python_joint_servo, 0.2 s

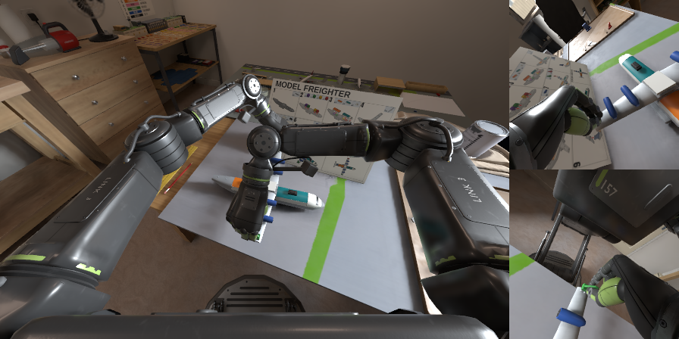R joints 89 20 -93 109 128 -77 -78, 253 1 115, -8 1 -100, -95 31 8, 0, tips 16 40 124, 17 53 125, 7 45 63, -10 43 56, -22 42 51. L joints 85 -1 -78 39 111 -77 -67, 557 -77 115, 0 0 -100, 24 97 0, 0, tips 15 -42 123, 24 -51 125, 6 -50 125, -10 -42 60, -21 -41 54. Torso joints 275. Base. Head 0 49. Camera 101 -1 532, 65 0 -76, 0 -100 0
right.servo_j([1.547, 0.355, -1.619, 1.908, 2.236, -1.349, -1.360])
right.gripper.move(0.000)
right.move_thumb(0.016, 0.040, 0.124)
right.move_index(0.017, 0.053, 0.125)
right.move_middle(0.007, 0.045, 0.063)
right.move_ring(-0.010, 0.043, 0.056)
right.move_little(-0.022, 0.042, 0.051)
left.servo_j([1.478, -0.021, -1.367, 0.686, 1.940, -1.350, -1.173])
left.gripper.move(0.000)
left.move_thumb(0.015, -0.042, 0.123)
left.move_index(0.024, -0.051, 0.125)
left.move_middle(0.006, -0.050, 0.125)
left.move_ring(-0.010, -0.042, 0.060)
left.move_little(-0.021, -0.041, 0.054)
torso.move(0.275)
base.move(0.000, 0.000, 0.000)
head.move(-0.001, 0.860)

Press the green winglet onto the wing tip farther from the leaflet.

right.servo_j([1.546, 0.358, -1.619, 1.910, 2.236, -1.350, -1.361])
right.move_thumb(0.018, 0.050, 0.120)
right.move_index(0.018, 0.043, 0.121)
right.move_middle(0.006, 0.045, 0.062)
right.move_little(-0.021, 0.041, 0.051)
left.move_thumb(0.015, -0.045, 0.123)
left.move_index(0.023, -0.048, 0.125)
left.move_middle(0.006, -0.049, 0.124)
left.move_ring(-0.010, -0.042, 0.059)
